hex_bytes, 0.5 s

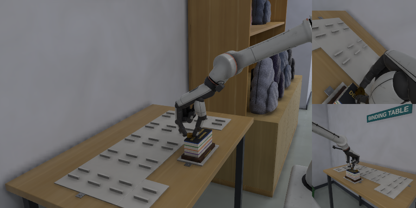R 109 442 1039, -1 100 0, -95 0 30, 6, tips 20 47 177, 23 86 178, 9 63 100, -14 58 89, -30 57 80. Base. Camera 542, -1 30 95, 100 5 0

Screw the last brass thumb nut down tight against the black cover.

800800800800800800E9775B76B81F86888781C800800800800800800800800800800800800
